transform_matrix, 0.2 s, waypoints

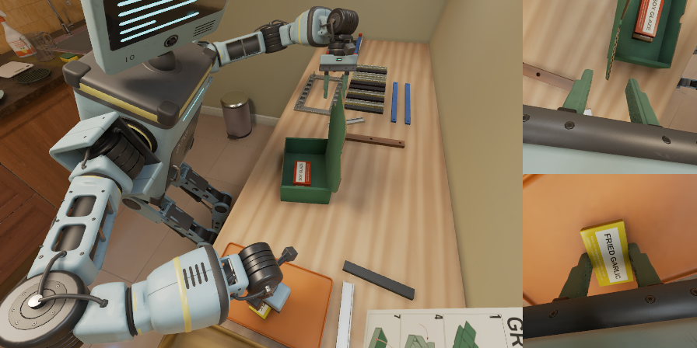R 439 -424 19, 0 2 -100, 91 -41 -1, 48. L 579 183 220, 2 -42 -91, -100 -3 0, 44. Base. Camera 503 -587 677, -17 64 -75, 98 18 -7
right matrix: 0.408 0.913 0.002 0.439 0.913 -0.408 0.018 -0.424 0.018 -0.006 -1.000 0.019; gripper: 0.048
left matrix: 0.030 -0.999 0.016 0.579 -0.905 -0.034 -0.424 0.183 0.425 -0.002 -0.905 0.220; gripper: 0.044
base: 0.000 0.000 0.000

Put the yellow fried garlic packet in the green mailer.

right matrix: 0.409 0.913 0.002 0.439 0.912 -0.409 0.019 -0.424 0.018 -0.006 -1.000 0.019; gripper: 0.045
